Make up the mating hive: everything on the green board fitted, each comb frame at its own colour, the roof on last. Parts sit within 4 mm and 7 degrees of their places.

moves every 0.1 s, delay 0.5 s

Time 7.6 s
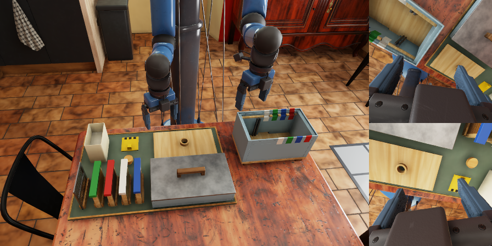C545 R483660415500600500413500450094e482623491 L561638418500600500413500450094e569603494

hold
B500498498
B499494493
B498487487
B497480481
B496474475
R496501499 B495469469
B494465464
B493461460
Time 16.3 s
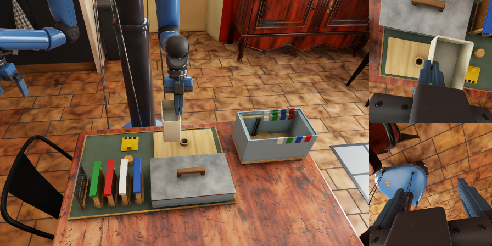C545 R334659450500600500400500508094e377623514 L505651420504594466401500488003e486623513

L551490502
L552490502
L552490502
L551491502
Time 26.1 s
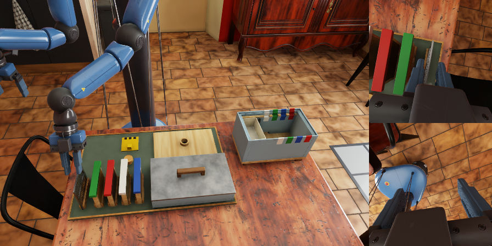C545 R334660450500600500400500508094e377623514 L417670365506587451401500487024e455602460

L501501500
hold
hold
L500499500
hold
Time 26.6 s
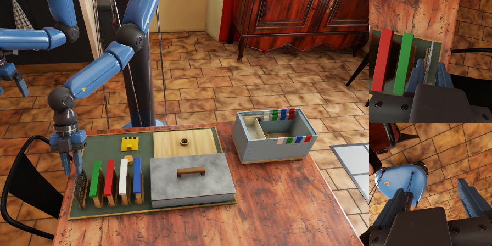C545 R334660450500600500400500508094e377623514 L417670365506587451401500488024e455602460

L500503498
L500509495
L501513495499500500500
L501513496
L501509498
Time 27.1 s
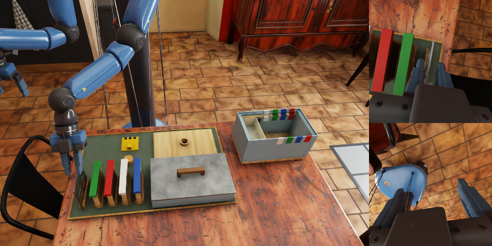C545 R334659450500600500400500508094e377623514 L417670365506587451401500488024e455602460

hold
L500500500
L500500500500500500476
hold
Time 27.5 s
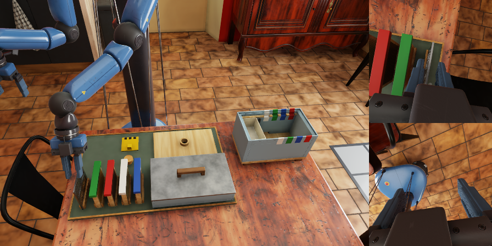C545 R334659450500600500400500508094e377623514 L417674364506586450401500488024e454599457

hold
hold
L500499501
hold
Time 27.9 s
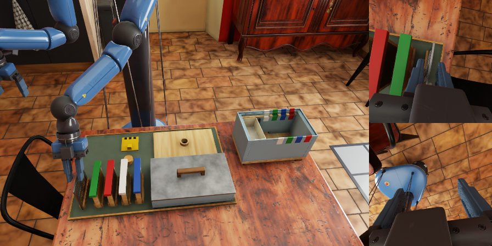C545 R334659450500600500400500508094e377623514 L417676363506586450401500488024e454598456

L500498500
L500490500
L500479500
L500466500
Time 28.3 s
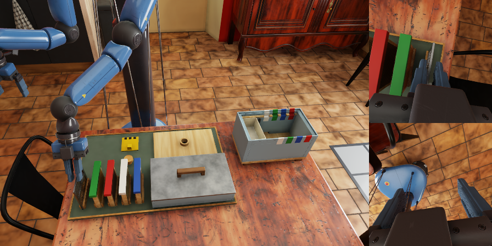C545 R334659450500600500400500508094e377623514 L417676363506586450401500488003e454598456

L501455501
L505451502
L511455504
L523464507
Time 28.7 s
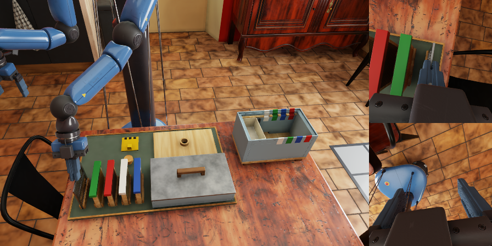C545 R334660450500600500400500508094e377623514 L417673363506586450401500488003e455600458

L537474512
L546485515
L551492516
L552495517
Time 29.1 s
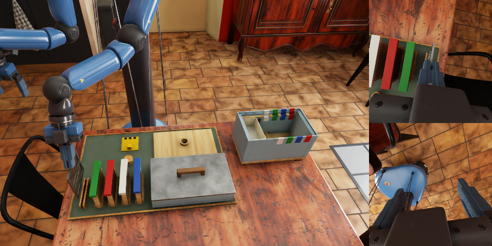C545 R334659450500600500400500508094e377623514 L419653364506586450401500488003e458604462

L551496517
L551497517
L551497517
L551497517
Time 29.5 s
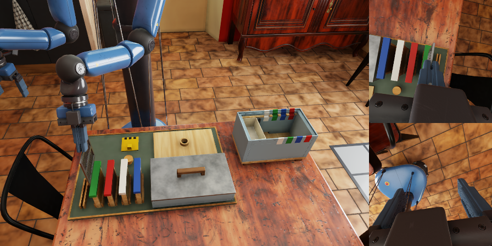C545 R334660450500600500400500508094e377623514 L435643369506586450401500488003e468612470

L552497517
L551497517
L551497517
L550496517
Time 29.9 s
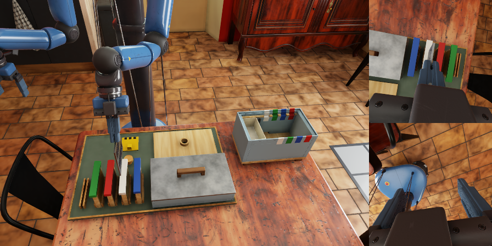C545 R334659450500600500400500508094e377623514 L458642378506586450401499488003e478618480

L550496517
L551497516
L551497517
L550496517
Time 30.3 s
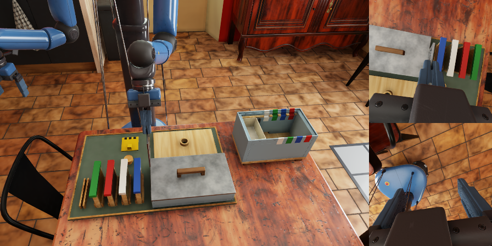C545 R334659450500600500400500508094e377623514 L481640385506586450401499488003e485621489

L550496517
L551496517
L551496517
L551496517
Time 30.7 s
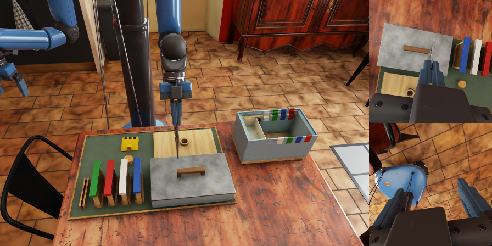C545 R334659450500600500400500508094e377623514 L504639393506586450401499488003e489622495

L550497517501500500500
L550497517
L551496516
L551496517
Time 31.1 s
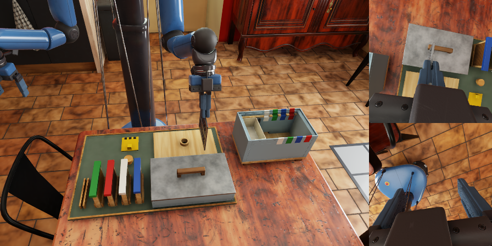C545 R334659450500600500400500508094e377623514 L526637401506586450401499488003e494622496

L550496517
L549497517
L547497516
L539500513
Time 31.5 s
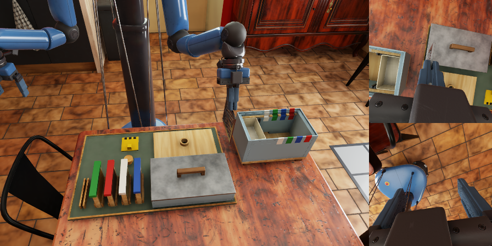C545 R334659450500600500400500508094e377623514 L549636409505587450401499488003e501620493

L529504510
L517510506
L507515502
L501516500
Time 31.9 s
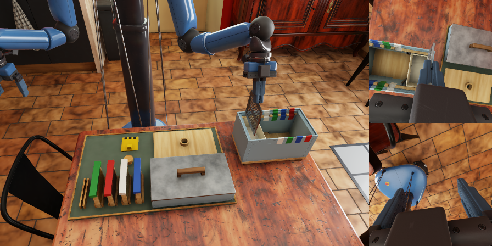C545 R334659450500600500400500508094e377623514 L571634417505587450401499488003e513617490

L499514500
L499508501
hold
L500500500
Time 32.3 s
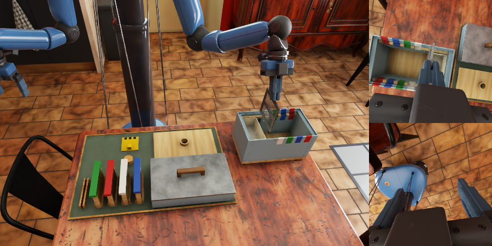C545 R334659450500600500400500508094e377623514 L583638421505587450401499488003e516616490

hold
hold
hold
L500500500
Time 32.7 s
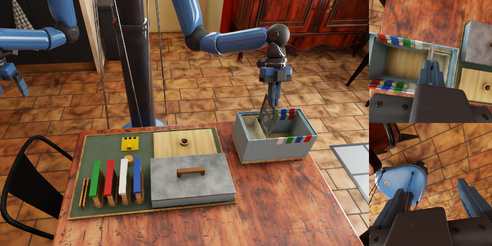C545 R334659450500600500400500508094e377623514 L582643421506587450401500488003e515616491

L501501499
L501503499
L500505500
L500505500
L500504500
L500504500
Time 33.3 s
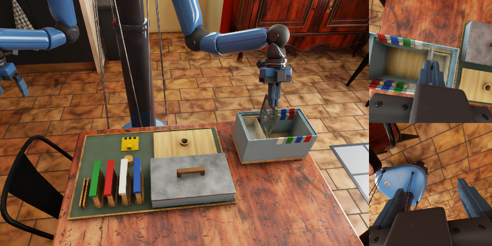C545 R334659450500600500400500508094e377623514 L583643420506587450401499488003e515616491

L500504501
L500502501
hold
hold
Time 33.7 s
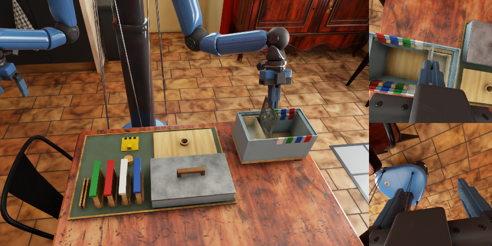C545 R334659450500600500400500508094e377623514 L583645420506587450401500488003e515616491

L500506500
L500513500
L499521500
L499526500499500500500
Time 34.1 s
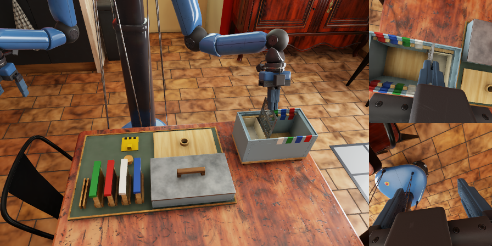C545 R334659450500600500400500508094e377623514 L583647420506587450401499488003e515617491

L500529501
L500529501
L500527501
L500524501
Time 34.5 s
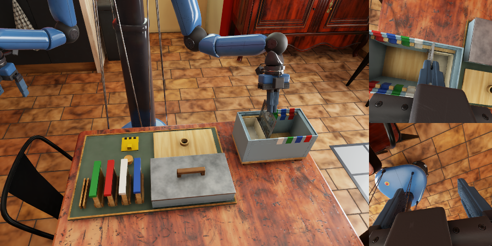C545 R334659450500600500400500508094e377623514 L583652420505587450401499488003e514617492

L500518500
L499512500
hold
L500501501
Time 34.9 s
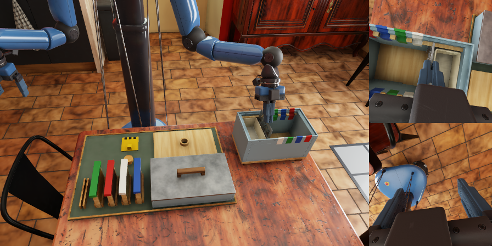C545 R334659450500600500400500508094e377623514 L583665420505586450401499488003e512618493

hold
hold
L500500500500500500511
hold
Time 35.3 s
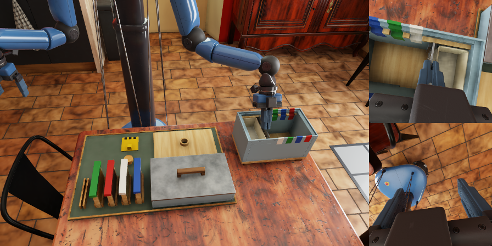C545 R334659450500600500400500508094e377623514 L583671420505586450401499488003e512618493

hold
hold
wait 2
L500494500
L500485500
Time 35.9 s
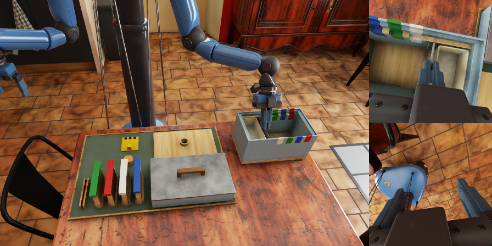C545 R334659450500600500400500508094e377623514 L583671421505586450401499488014e512618493

L496479499500500500524
L490477496
L477482492
L462493488501500500500
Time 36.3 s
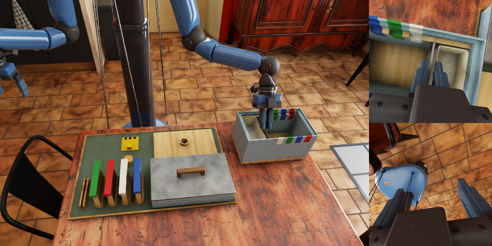C545 R334659450500600500400500508094e377623514 L583671421505586450401499488014e512618493

L452500485
L449503483
L449503483501500500500
L449503483
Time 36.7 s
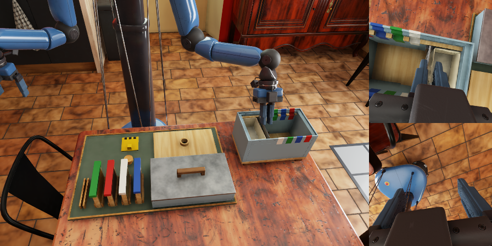C545 R334659450500600500400500508094e377623514 L579662419506586450401500488014e509619494

L449504483
L449504483501500501500
L449504483
L449503483
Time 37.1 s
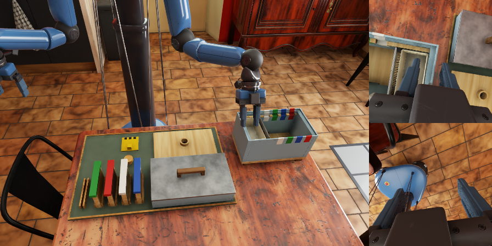C545 R334660450500600500400500508094e377623514 L558662412506587451401500488038e498622498

L449503483501501500500
L449503483
L449503483
L449504483501500501500
